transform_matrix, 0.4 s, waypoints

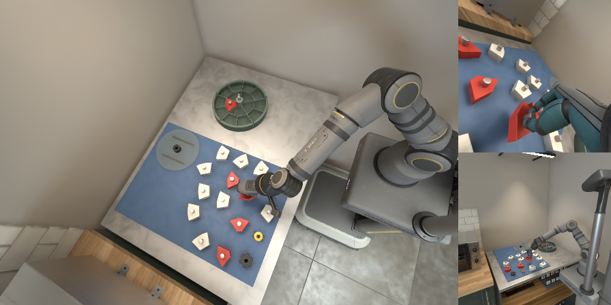R 485 297 92, 0 0 -100, 97 23 0, 3, tips 13 28 105, 13 51 106, 6 37 56. Base. Camera 408 418 855, 24 -28 -93, -90 -43 -10
matrix: -0.233 0.972 0.003 0.485 0.972 0.233 -0.003 0.297 -0.004 0.002 -1.000 0.092; gripper: 0.003; thumb: 0.013 0.028 0.105; index: 0.013 0.051 0.106; middle: 0.006 0.037 0.056
base: 0.000 0.000 0.000

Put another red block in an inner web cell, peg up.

matrix: -0.145 0.989 0.004 0.538 0.989 0.145 -0.004 0.207 -0.004 0.003 -1.000 0.116; gripper: 0.000; thumb: 0.014 0.034 0.103; index: 0.014 0.043 0.104
